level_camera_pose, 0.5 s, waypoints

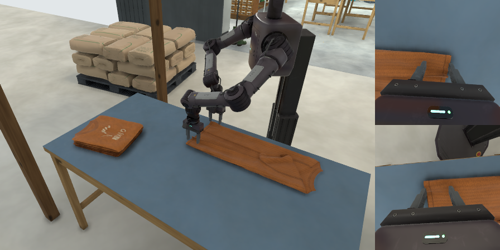R 164 918 1373, 0 100 0, 82 0 -57, 56. L 21 917 1182, 0 100 0, -82 0 57, 56. Base. Camera 962, -1 57 82, 100 1 0
R541729593500600500582500443056 L505729546500600500418500557056 B500500500

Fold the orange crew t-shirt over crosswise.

R540736593500600500582499443056 L505736546500600500418500557056
